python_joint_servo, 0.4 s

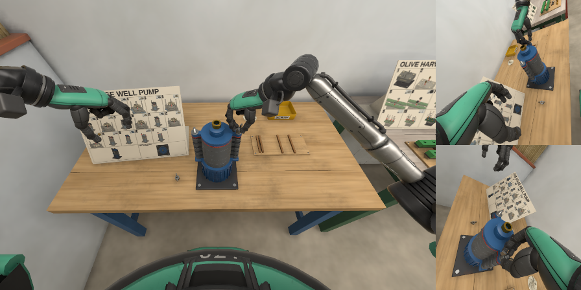R joints 46 39 -42 114 65 -78 -6, 448 -64 266, 0 0 -100, 51 86 0, 9, tips 15 35 125, 23 57 125, 6 60 124, -10 43 56, -22 42 51. L joints 104 93 -97 126 100 -57 -14, 390 271 318, 0 0 -100, -70 71 0, 61, tips 15 -9 125, 24 -85 126, 6 -84 125, -10 -40 66, -22 -39 59. Torso joints 331. Base. Head 0 49. Camera 97 0 622, 62 0 -78, 0 -100 0
right.servo_j([0.807, 0.674, -0.726, 1.984, 1.135, -1.366, -0.097])
right.gripper.move(0.009)
right.move_thumb(0.015, 0.035, 0.125)
right.move_index(0.023, 0.057, 0.125)
right.move_middle(0.006, 0.060, 0.124)
right.move_ring(-0.010, 0.043, 0.056)
right.move_little(-0.022, 0.042, 0.051)
left.servo_j([1.807, 1.619, -1.697, 2.205, 1.752, -0.997, -0.242])
left.gripper.move(0.061)
left.move_thumb(0.015, -0.009, 0.125)
left.move_index(0.024, -0.085, 0.126)
left.move_middle(0.006, -0.084, 0.125)
left.move_ring(-0.010, -0.040, 0.066)
left.move_little(-0.022, -0.039, 0.059)
torso.move(0.331)
base.move(0.000, 0.000, 0.000)
head.move(0.001, 0.850)

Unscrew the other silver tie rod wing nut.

right.servo_j([0.805, 0.677, -0.725, 1.987, 1.136, -1.365, -0.097])
right.gripper.move(0.015)
right.move_thumb(0.015, 0.031, 0.125)
right.move_index(0.024, 0.060, 0.125)
right.move_middle(0.006, 0.063, 0.125)
right.move_ring(-0.011, 0.042, 0.056)
left.servo_j([1.807, 1.619, -1.697, 2.206, 1.751, -0.997, -0.241])
left.move_middle(0.006, -0.085, 0.125)
left.move_ring(-0.010, -0.040, 0.065)
left.move_little(-0.021, -0.039, 0.059)
